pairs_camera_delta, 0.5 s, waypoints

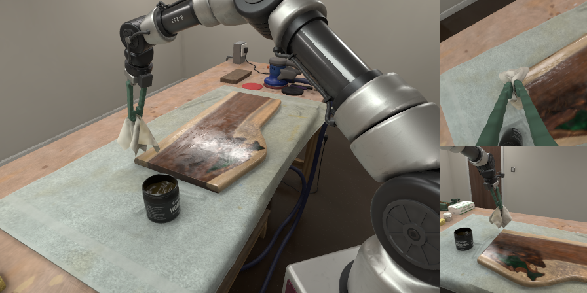R -257 -97 863, -26 66 70, 73 -34 59, 3. Camera 1483, 1 -86 -51

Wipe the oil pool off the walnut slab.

position x=-25 y=+13 z=-22 rotation rx=+0.0 ry=-0.1 rz=+0.0 grip=-3
